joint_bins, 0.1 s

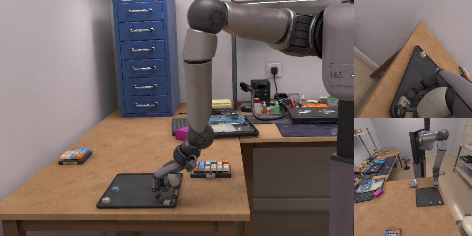R joints 108 12 -13 112 31 36 16, 388 -351 20, 0 -1 -100, 49 -87 0, 11, tips 13 23 105, 13 55 105, 5 37 62, -8 34 55. Torso joints 807. Base. Camera 1040 461 464, -64 -74 -21, -75 66 -5

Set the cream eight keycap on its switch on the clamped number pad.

128 128 128 128 128 128 128 9 128 128 128 128 128 128 128 128 128 128 128 128 128 128 128 128
